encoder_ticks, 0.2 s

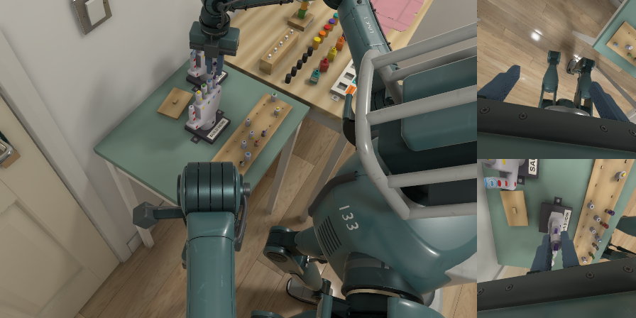R joints 126 60 -118 97 -73 91 119, 456 -339 205, 1 -1 -100, -100 -7 0, 15. L joints 135 45 -98 118 -51 97 -107, 316 156 311, 0 0 -100, 0 -100 0, 110. Torso joints 313. Base. Camera 259 336 877, 9 -53 -84, -97 -25 5
3476,2728,707,3157,1216,3088,3407,15,3584,2563,937,3393,1472,3150,834,110,313,0,0,2048

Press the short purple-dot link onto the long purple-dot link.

3478,2728,709,3157,1217,3092,3407,0,3584,2563,937,3394,1471,3149,834,110,313,0,0,2048
